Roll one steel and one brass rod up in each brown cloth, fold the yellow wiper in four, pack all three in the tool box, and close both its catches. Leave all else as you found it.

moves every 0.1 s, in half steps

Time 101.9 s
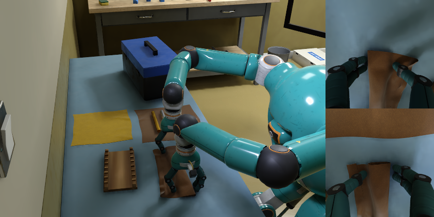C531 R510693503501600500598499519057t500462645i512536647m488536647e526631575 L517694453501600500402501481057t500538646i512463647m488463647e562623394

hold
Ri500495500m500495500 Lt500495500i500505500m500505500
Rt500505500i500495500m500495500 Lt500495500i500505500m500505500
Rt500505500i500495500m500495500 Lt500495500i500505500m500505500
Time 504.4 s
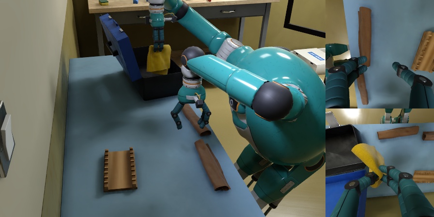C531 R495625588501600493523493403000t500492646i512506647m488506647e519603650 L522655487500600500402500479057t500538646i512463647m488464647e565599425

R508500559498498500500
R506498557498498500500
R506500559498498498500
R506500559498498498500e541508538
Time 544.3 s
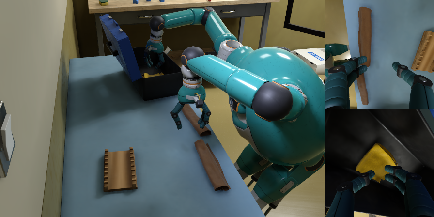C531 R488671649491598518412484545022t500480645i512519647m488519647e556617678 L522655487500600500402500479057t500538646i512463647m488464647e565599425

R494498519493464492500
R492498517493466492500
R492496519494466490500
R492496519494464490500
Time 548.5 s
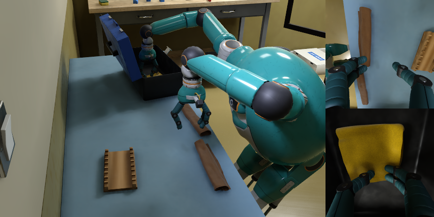C531 R480690662500600500407500463022t500480645i512519647m488519647e551618677 L522655487500600500402500479057t500538646i512463647m488464647e565599425

R494504499
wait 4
Ri500501500
hold
hold
R500496500
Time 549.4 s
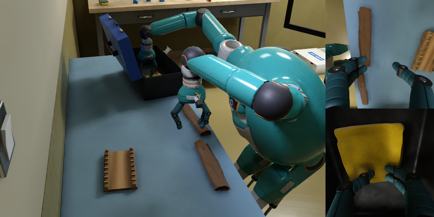C531 R479691661500600500407500463022t500480645i512519646m488519647e551618677 L522655487500600500402500479057t500538646i512463647m488464647e565599425

R500488500
R500480500
R502474500
R500472500
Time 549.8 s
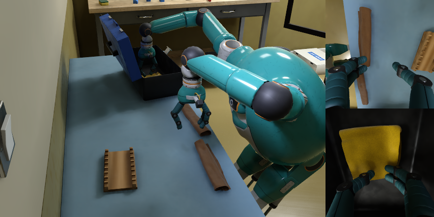C531 R479687661500600500407500463022t500480645i512519647m488519647e551618677 L522655487500600500402500479057t500538646i512463647m488464647e565599425

R498472498
R497472495
R495474495
R495482497
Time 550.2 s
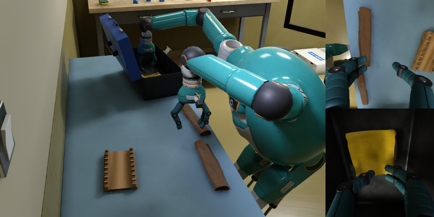C531 R478681661499600500407500463022t500480645i512519647m488519647e551618677 L522655487500600500402500479057t500538646i512463647m488464647e565599425

R497490497
R498494500
R500498500
hold
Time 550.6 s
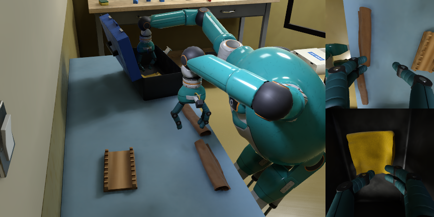C531 R478679660500600500407500463022t500480645i512519647m488519647e551618676 L522655487500600500402500479057t500538646i512463647m488464647e565599425

hold
hold
Le495512497
Le487526493
Le483532492
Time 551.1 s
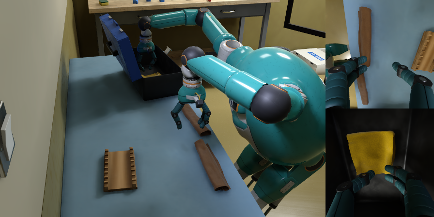C531 R478680660500600500407500463022t500480645i512519647m488519647e551618676 L522655487500600500402500479057t500538646i512463647m488464647e563601424

Le483530494
Le483532494
Le482532496
R500498500t500493500i500507500m500507500 Le486526497
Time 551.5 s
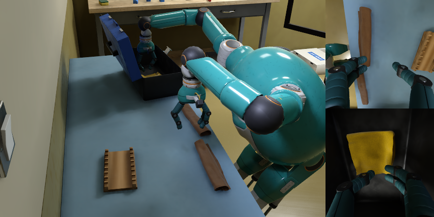C531 R478680660500600500407500463022t500480645i512519647m488519647e551618676 L522655487500600500402500479057t500538646i512463647m488464647e560608423

R500494498500496500500t500485500i500515500m500515500 L500500498
R503490497500492500500t500483500i500517500m500517500 L501502496
R505484495500488500500i500512500 L503502495
R506478493500484500500 L506504493
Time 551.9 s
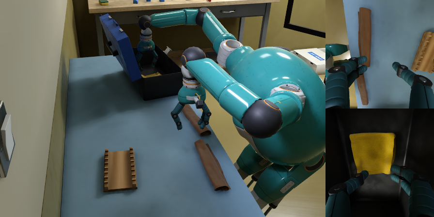C531 R478678660500600500409500458053t500464646i512535647m488534647e551618677 L522656487500600500402500479057t500538646i512463647m488464647e560610423

R506472489500480500500 L508504492
R507468487500474500500 L508504492
R507462485500470498500 L508504490
R510456484500468498500 L509504488
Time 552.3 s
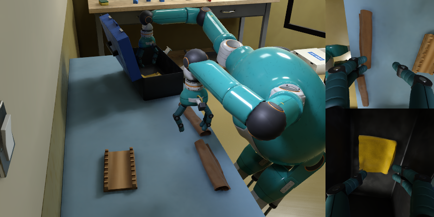C531 R480671657500600500418500442057t500462645i512537647m488537647e552617677 L524656485500600501402500479057t500538646i512463647m488464647e562610421

R510454482500464500500 L509506488
R513454480498462500500 L509506486
R513458476498462500500 L511506486
R515464470500462500500 L511506486
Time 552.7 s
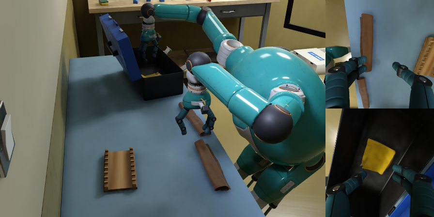C531 R483661653500600500437499422058t500462645i512537647m488537647e552617677 L526658482500600501402500479057t500538646i512463647m488464647e566611419

R516476463500462500500 L511506486
R518484457500462498500 L509506486
R518488455500462500500 L511506486
R520488455500462500500 L511506486
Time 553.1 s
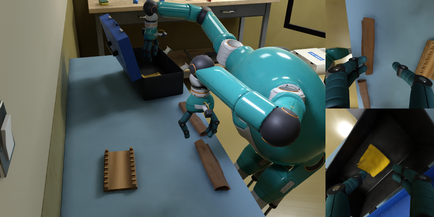C531 R486657644500600500462500408058t500462645i512537647m488537647e552616676 L528659479500600500402500479057t500538646i512463647m488464647e570612417

R520488455500462500500 L511506486
R518488455500460498500 L509506486
R518488455500460498500 L509506486
R520488455498462500500 L511506486
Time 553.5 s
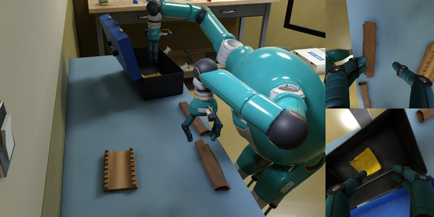C531 R490654636500600501487500401058t500462645i512537647m488537647e550615675 L530660476500600500402500479057t500538646i512463647m488464647e574612415

R520488455498462500500 L511506486
R520488455500462500500 L511506486
R518488455500462500500 L511506486
R519490451500462500500 L511506486
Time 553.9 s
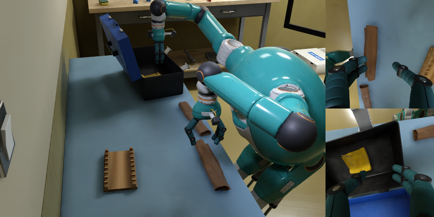C531 R495651625499600500519500402058t500462645i512537647m488537647e547615674 L533662472500600500402500479057t500538646i512463647m488464647e578613413

R519494443500462500500 L509508486
R518500434500462500500 L509508486
R518504428498462498500 L511508488
R519506424498462498500e459484473 L511508488
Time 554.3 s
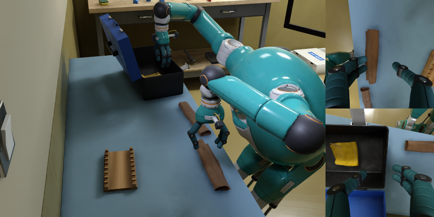C531 R499651614499600500543501410058t500462645i512537647m488537647e540613671 L535663470500600500402500479057t500538646i512463647m488464647e583614412

R519506422500462500500 L511508488
R519504422500462502500 L511508488
R519508422498462500500 L510510490
R519508422498460498500 L508512490
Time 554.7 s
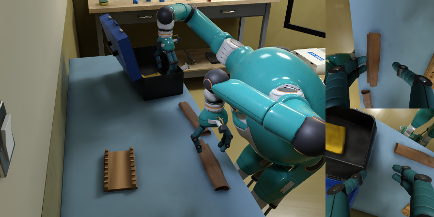C531 R503652595499600500569501428058t500462645i512537647m488537647e530609663 L538665467500600500402500479057t500538646i512463647m488464647e587614411

R519506422500460500500 L508512490
R519506422500462500500 L510512490
R519506422498462500500 L510512492
R519506422498462500500e456482439 L510512492
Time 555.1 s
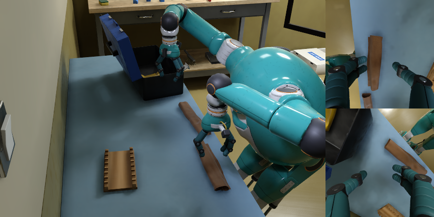C531 R507654578500600500587500451058t500462645i512537647m488537647e518606651 L540668465500600500402500479057t500538646i512463647m488464647e591615410

R519506424498462500500 L510514494
R521508423500464500500 L510514492
R526512420500466500500 L510514492
R530516419500468500500 L510514494
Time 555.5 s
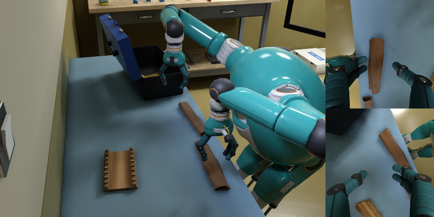C531 R512656562500600501597500476058t500462645i512537647m488537647e509604636 L542671463500600500402500479057t500538646i512463647m488464647e594615410

R534520419498474500500e469492417 L510514494
R536524418498476500500e474492412 L510514494
R539526416498478500500e477496409 L510516494
R538524418500480500500 L510516494
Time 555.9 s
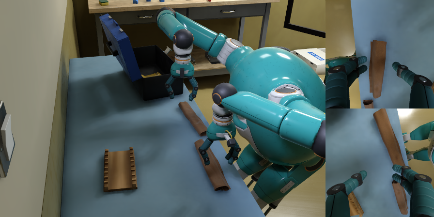C531 R519660546500600501600500493058t500462645i512537647m488537647e503602616 L544673462500600500402500479057t500538646i512463647m488464647e598616410

R537524422500480500500 L510514494
R535524426498480500500 L510512494
R533522432498482500500 L508512493
R530520437498484502500e503502429 L507510495
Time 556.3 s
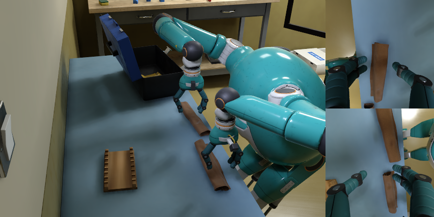C531 R527665530500600500600500507058t500462645i512537647m488537647e500604597 L546676461500600500402500479057t500538646i512463647m488464647e601616410

R529520443498484500500 L505510495
R526520448500486500500 L505508495
R522524456500490500500 L505508495
R520526465 L505508497e511494505
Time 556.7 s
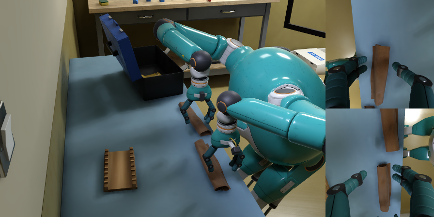C531 R533670517500600501598500519058t500462645i512537647m488537647e502606584 L547679460500600500402500479057t500538646i512463647m488464647e603616410

R521528472498498500500 L505508497e509488506
R518528475 L507508497498500500500e509486506
R514526481500498500500 L505508497e509486506
R512522484 L504506499
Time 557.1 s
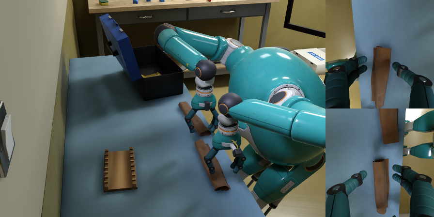C531 R537676511500600500598500520058t500462645i512537647m488537647e502609577 L548680459500600500402500479057t500538646i512463647m488464647e605613411

R511518486 L502504498
R508516490
R506512493 L502502498
R503506495
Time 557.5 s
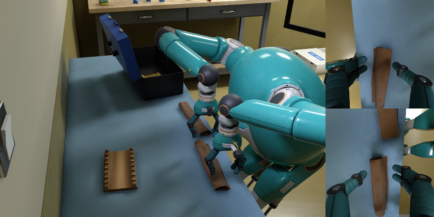C531 R539679509500600500598500520058t500462645i512537647m488537647e503611574 L548681459500600500402500479057t500538646i512463647m488464647e605613411

Le503490505
hold
hold
hold
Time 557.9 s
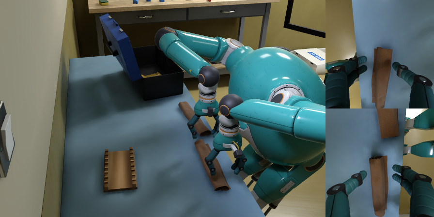C531 R539680509500600500598500520058t500462645i512537647m488537647e503611573 L549681459500600500402500479057t500538646i512463647m488464647e606611412

R500504500t500498500i500502500m500502500 L498504500t500503500i500498500m500497500
R500510500 L496508499
R498516500500502500500i500502500 L496514499500502498500t500502500i500498500m500498500
R496520499500502498500 L494520499
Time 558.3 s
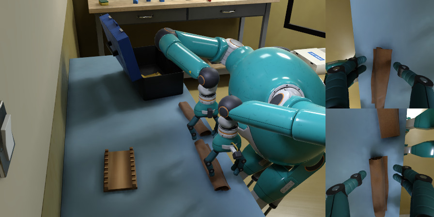C531 R539681509500600500598500520060t500461645i512538647m488538647e503612573 L548682459500600500402500480061t500540646i512462647m488462647e604613411

R494522499500502498500e498506500 L492522498500502498500
R494522499 L492522498
R496522499 L496522499
R500524500 L498524500
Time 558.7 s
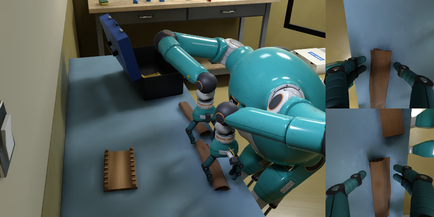C531 R538686508501600500598499519061t500460645i512538647m488538647e502614573 L547687458502600500402502481061t500540646i512462647m488461647e601617410

R500524500 L498524500
R500524500 L500524500
R500522502 L500520500
R500518502500500498500 L500516500
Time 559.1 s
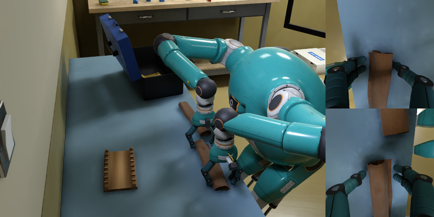C531 R538691509501600500598499519061t500460645i512538647m488538647e502617572 L547692458502600500402502481061t500540646i512462647m488461647e600619409

R500512500 L500512500
R500508498 L500508500
hold
R500502500
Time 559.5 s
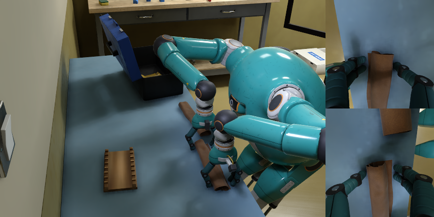C531 R538693509502600500598498519061t500460645i512538647m488538647e501618572 L547694458501600500402501481061t500540645i512462647m488461647e600620409

Li500499500
Rt500499500 Lt500501500
Rt500504500i500496500m500496500 Lt500496500i500504500m500504500
Rt500505500i500495500m500495500 Lt500495500i500505500m500505500
hold
Rt500505500i500495500m500495500 Lt500495500i500505500m500505500
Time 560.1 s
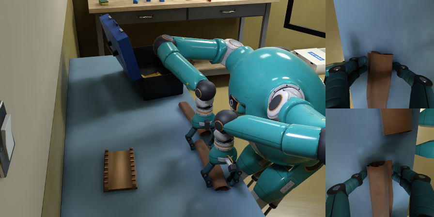C531 R538693509501600500598499519055t500463645i512534647m488534647e501618572 L546694458501600500402501481056t500538646i512465647m488465647e600620409

Rt500505500i500495500m500495500 Lt500495500i500505500m500505500
Rt500505500i500495500m500495500 Lt500495500i500505500m500505500
Rt500505500i500495500m500495500 Lt500495500i500505500m500505500
Rt500505500i500495500m500495500 Lt500495500i500505500m500505500
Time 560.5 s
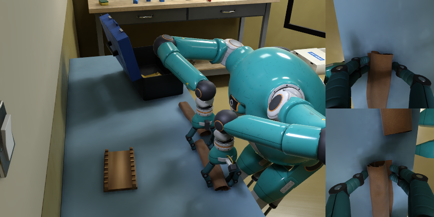C531 R537693508501600500598499519046t500466646i512529647m488529647e501618572 L546694458501600500402501481048t500535646i512469647m488470647e600620409

Rt500505500i500495500m500495500 Lt500495500i500505500m500505500
Rt500505500i500495500m500495500 Lt500495500i500505500m500505500
Rt500505500i500495500m500495500 Lt500494500i500505500m500505500
Rt500505500i500495500m500495500 Li500505500m500505500
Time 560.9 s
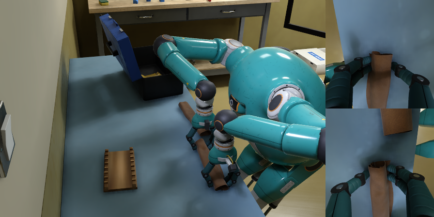C531 R537693508501600500598499519036t500470646i512523647m488523647e501618572 L546693458501600500402501481040t500532646i512475647m488475647e600620409

Rt500505500i500495500m500495500 Lt500494500i500505500m500505500
Rt500506500i500495500m500495500 Lt500494500i500505500m500505500
Rt500506500i500495500m500495500 Li500505500m500505500
Rt500506500i500495500m500495500 Lt500494500i500505500m500505500
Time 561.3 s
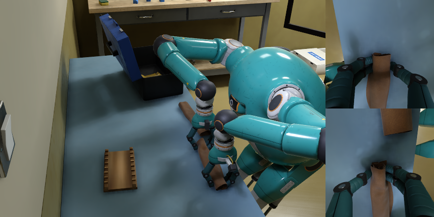C531 R537693508501600500598499519027t500474646i512518647m488518647e501618572 L546693458500600500402500481031t500529646i512480647m488480647e600620409

Rt500506500i500495500m500494500 Lt500494500i500505500m500505500
Rt500506500i500495500m500494500 Lt500493499i500505500m500506500
Rt500506500i500495500m500494500 Lt500493499i500505500m500506500
Rt500507500i500495500m500494500 Lt500493500i500505500m500506500
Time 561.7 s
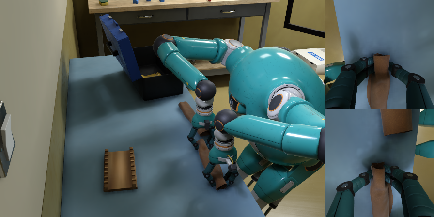C531 R537693508501600500598499519016t500479646i512512647m488512647e501618572 L547693458501600500402501481020t500523646i512486647m488485647e600620409

Rt500507500i500495500m500494500 Lt500494500i500505500m500506500
Rt500507499i500494499m500494499 Lt500495500i500506500m500506500
Rt500507499i500494500m500493499 Lt500494499i500506499m500507499
Rt500507499i500495500m500493499 Lt500494499i500506499m500507499
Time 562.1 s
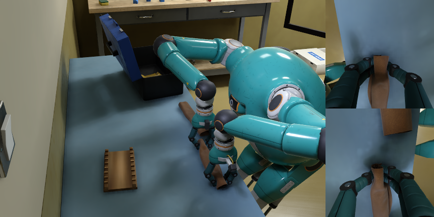C531 R538693508501600500598499519005t500485646i512507647m488507647e501618572 L547693458501600500402501481010t500518646i512492647m488490647e600620409

Ri500495500 Lt500494500i500505500m500507499
Rt500507499i500494499m500494499 Lt500495500i500505500m500506500
Rt500506499 Lt500495500i500505500m500506500
Rt500502499i500498499m500497499 Lt500494499i500505499m500507499
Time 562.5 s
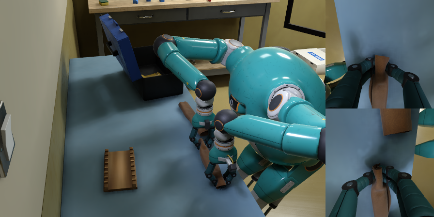C531 R538693508501600500598499519000t500487647i512504648m488505648e501618572 L547693458501600500402501481003t500515646i512496647m488494648e600620409

Rt500515493i500489494m500488494 Lt500493499
Rt500526486i500479489m500479489 Lt500497499i500502499m500503499
Rt500534478i500473484m500472483 Lt500486493i500511494m500513494
Lt500474486i500521489m500522488
Rt500533479m500473484 Lt500467479i500527484m500528483
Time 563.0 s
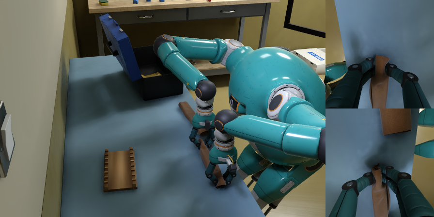C531 R538693508502600500598498519000t500489645i512503647m488503647e501618572 L547693459501600500402501481000t500513646i512497647m488496647e600620409

Lm500527484
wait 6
R498504502
hold
hold
hold
L498504498
hold
hold
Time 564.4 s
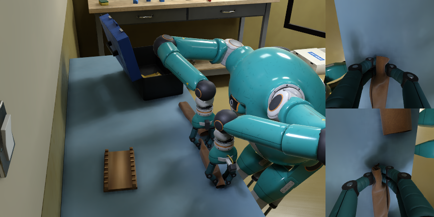C531 R538693508502600500598498519000t500489645i512503647m488503647e501618572 L547693458502600500402501481000t500512645i512497647m488497646e600620409

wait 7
R498500502 L498502500
R498498500 L498500500
R498492498 L498494500
R498486498 L498488502
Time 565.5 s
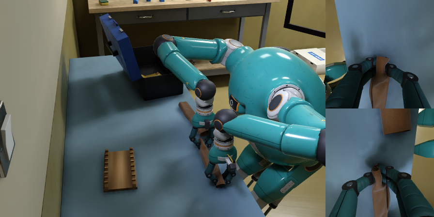C531 R538692508502600500598498519000t500489645i512503647m488503647e501618572 L546693459502600500402502481000t500512645i512497647m488497646e599620409

R498482498 L499482504
R500480498 L499480504
R500480498 L500478502
R501480496 L500480502
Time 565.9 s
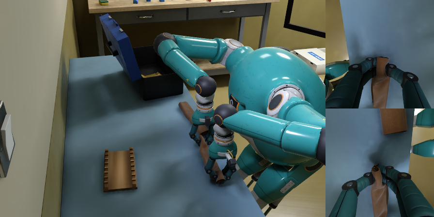C531 R538688507502600501598498519000t500489645i512503647m488503647e502616572 L546689459502600500402502481000t500512645i512497647m488498646e599620409

R501478496 L499480504
R500478500 L497480505
R495478503 L495478505
R493480503e502482509 L495480505
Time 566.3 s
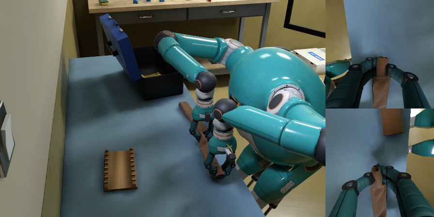C531 R537683507502600501598498519000t500489645i512503647m488503647e502614572 L545684460502600500402502481000t500512645i512497647m488498646e599620409

R493482503 L493480505
R493482505 L493482505
R493482505 L493482505
R493482505 L493482505
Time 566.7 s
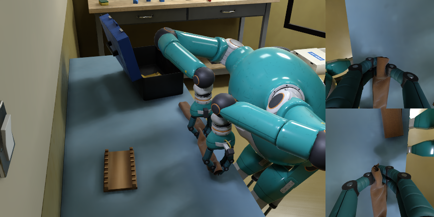C531 R536680508502600501598498519000t500489645i512503647m488503647e502612574 L544681461502600500402502481000t500512645i512497647m488498646e596622408

R495484505 L493484505
R495486505 L495488503
R495490503 L497490503
R498494502 L498492502
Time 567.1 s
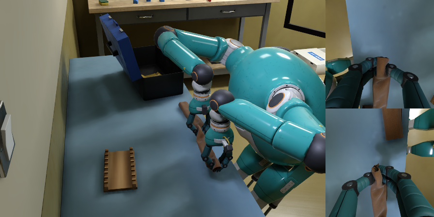C531 R534678509502600501598498519000t500489645i512503647m488503647e502610576 L543678462502600500402502481000t500512645i512497647m488498646e594624408

R500496500
hold
hold
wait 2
R497496503 L497496503
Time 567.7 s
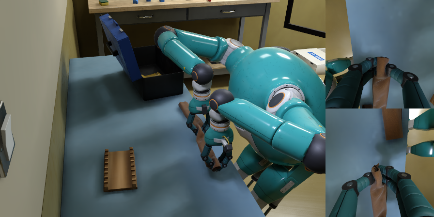C531 R534677509502600501598498519000t500489645i512503647m488503647e502610576 L543678462502600500402502481000t500512645i512497647m488498646e593624408

R494492507 L495492505e490502500
R492486510 L492486508500502500500
R489480512 L489482512
R484476517 L484476517
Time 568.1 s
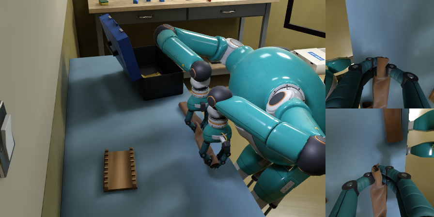C531 R533675510502600501598498519000t500489645i512503647m488503647e502609578 L541676463502600500402502481000t500512645i512497647m488498646e589627408

R479472520 L479472520
R476466524 L476466524
R474462527 L474464525
R471458529e499492522 L471460529e441496518
